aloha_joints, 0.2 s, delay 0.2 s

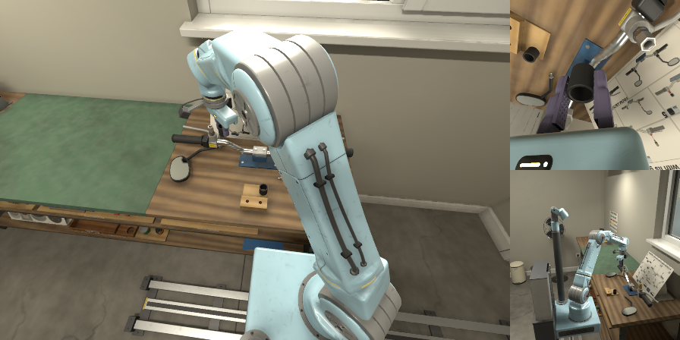R joints -51 32 -17 85 -11 76 57, 480 359 206, 0 0 -100, 71 70 0, 28. Torso joints 490. Base. Camera 12 193 647, 58 7 -81, 12 -99 0
[-0.895, 0.564, -0.294, 1.479, -0.195, 1.322, 0.988, 0.39, 0.490, 0.000, 0.000, 0.000]

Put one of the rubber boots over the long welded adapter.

[-0.852, 0.749, -0.279, 1.111, -0.256, 1.550, 0.926, 0.39, 0.490, 0.000, 0.000, 0.000]
